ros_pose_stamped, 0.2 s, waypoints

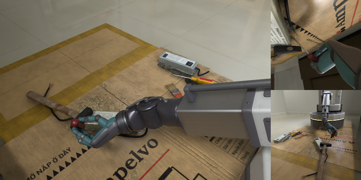R 724 259 129, 94 33 1, -23 67 -71, 15, tips 14 30 121, 19 62 123, 2 59 123, -13 55 119, -28 56 107. Camera 325 434 655, 51 -53 -68, -72 -69 0
pose: {position: {x: 0.7241, y: 0.2594, z: 0.1295}, orientation: {x: -0.374, y: 0.595, z: -0.158, w: 0.694}}
gripper: {position: 0.0154}
thumb: {thumb_x: 0.0142, thumb_y: 0.0301, thumb_z: 0.1214}
index: {index_x: 0.0194, index_y: 0.0618, index_z: 0.1225}
middle: {middle_x: 0.0022, middle_y: 0.0593, middle_z: 0.1228}
ring: {ring_x: -0.0126, ring_y: 0.0551, ring_z: 0.1187}
little: {little_x: -0.0279, little_y: 0.0564, little_z: 0.1074}

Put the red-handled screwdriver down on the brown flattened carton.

pose: {position: {x: 0.7256, y: 0.2575, z: 0.1255}, orientation: {x: -0.368, y: 0.597, z: -0.158, w: 0.695}}
gripper: {position: 0.0007}
thumb: {thumb_x: 0.0187, thumb_y: 0.0722, thumb_z: 0.0974}
index: {index_x: 0.0202, index_y: 0.0345, index_z: 0.1117}
middle: {middle_x: 0.0042, middle_y: 0.0463, middle_z: 0.1168}
ring: {ring_x: -0.0116, ring_y: 0.0506, ring_z: 0.1168}
little: {little_x: -0.0277, little_y: 0.0573, little_z: 0.1077}
